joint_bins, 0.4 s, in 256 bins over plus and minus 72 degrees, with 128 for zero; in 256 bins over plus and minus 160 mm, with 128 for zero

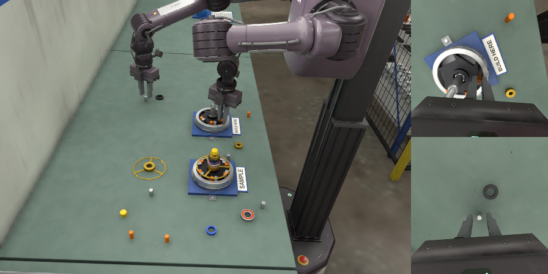R joints 80 7 -111 33 -69 12 58, 631 -164 38, 0 0 -100, -88 48 0, 29. L joints 87 9 -115 110 -67 -11 -110, 319 -1 54, 1 1 -100, -88 48 -1, 9. Torso joints 774. Base. Camera 377 1003 762, 0 -78 -62, -100 -4 5

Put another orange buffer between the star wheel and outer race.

126 124 125 120 128 131 126 68 128 128 128 128 128 128 128 16 128 128 128 128
